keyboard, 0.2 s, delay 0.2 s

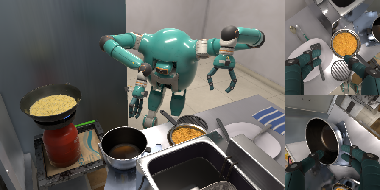R -35 706 903, -24 80 -54, 34 59 73, 39, tips 0 -29 146, 12 28 147, -12 28 147. L 353 517 861, -9 92 -37, -96 1 26, 50, tips 0 34 146, 12 -34 146, -12 -33 147. Camera 1641, 1 54 84, 100 -2 0

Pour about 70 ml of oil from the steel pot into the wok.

R> d3 f7 s7 L> d1 w1 i1
